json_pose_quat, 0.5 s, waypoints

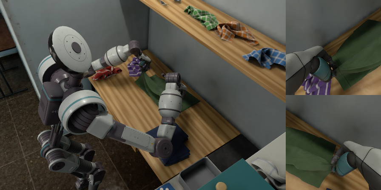R 750 -153 984, -15 0 -99, 99 -2 -15, 0, tips 21 52 151, 30 71 154, 5 70 154. L 733 268 957, -19 1 -98, -98 2 19, 0, tips 23 -50 152, 30 -69 154, 7 -66 152. Base. Camera -124 -1005 2212, 39 58 -71, 84 -54 2
{"right": {"position": [0.750, -0.153, 0.984], "rotation": [0.055, -0.713, -0.697, 0.054], "gripper": 0.000, "thumb": [0.021, 0.052, 0.151], "index": [0.030, 0.071, 0.154], "middle": [0.005, 0.070, 0.154]}, "left": {"position": [0.733, 0.268, 0.957], "rotation": [0.064, 0.698, -0.710, -0.068], "gripper": 0.000, "thumb": [0.023, -0.050, 0.152], "index": [0.030, -0.069, 0.154], "middle": [0.007, -0.066, 0.152]}, "base": [0.000, 0.000, 0.000]}

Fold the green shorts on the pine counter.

{"right": {"position": [0.799, -0.153, 0.944], "rotation": [0.070, -0.711, -0.696, 0.068], "thumb": [0.025, 0.076, 0.141], "index": [0.029, 0.054, 0.147], "middle": [0.006, 0.062, 0.150]}, "left": {"position": [0.772, 0.268, 0.929], "rotation": [0.089, 0.695, -0.707, -0.095], "thumb": [0.025, -0.074, 0.141], "index": [0.029, -0.050, 0.146], "middle": [0.007, -0.061, 0.150]}}
